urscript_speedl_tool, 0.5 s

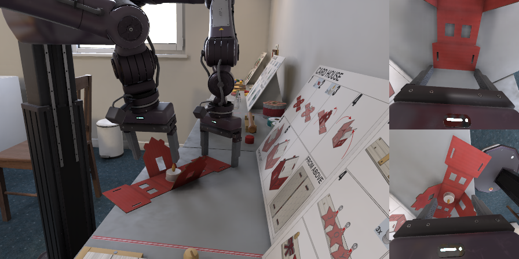R -85 234 579, 14 97 22, -95 6 31, 84. L 72 298 726, 0 100 0, -69 0 73, 101. Base. Camera 310, 0 29 96, 100 -1 0

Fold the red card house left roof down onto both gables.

speedl(in_tool([0.027, 0.012, -0.006, 0.13, -0.13, 0.67]), a=5) # right
rq_move(0) # right
speedl(in_tool([0.000, 0.000, 0.000, 0.00, 0.00, 0.00]), a=5) # left
rq_move(25) # left
set_base([0.000, 0.000, 0.000])
